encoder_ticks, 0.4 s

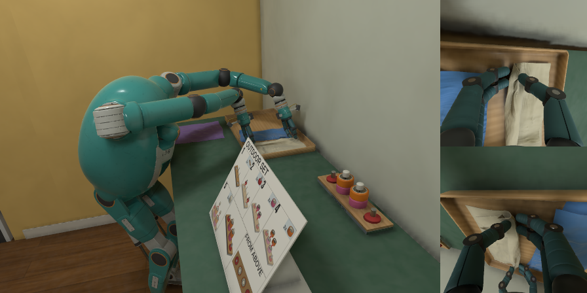R joints 119 -24 -81 28 72 -87 -37, 441 262 30, 32 -17 -93, -38 88 -29, 7, tips 0 -13 145, 12 12 146, -12 11 146. L joints 75 75 -57 84 -92 56 -39, 632 344 33, 38 -21 -90, 36 -86 36, 14, tips 0 16 146, 12 -15 147, -12 -15 146. Torso joints 419. Base. Camera 692 -1062 667, -27 86 -43, 96 25 -9
3398,1773,1129,2370,2871,1056,1630,7,0,-13,145,12,12,146,-12,11,146,2905,2901,1396,3000,999,2690,1604,14,0,16,146,12,-15,147,-12,-15,146,419,0,0,2048

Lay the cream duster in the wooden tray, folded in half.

3399,1795,1138,2406,2873,1056,1643,29,0,-24,146,12,23,147,-12,23,147,2914,2904,1392,3005,991,2706,1611,29,0,24,146,12,-23,147,-12,-23,146,419,0,0,2048
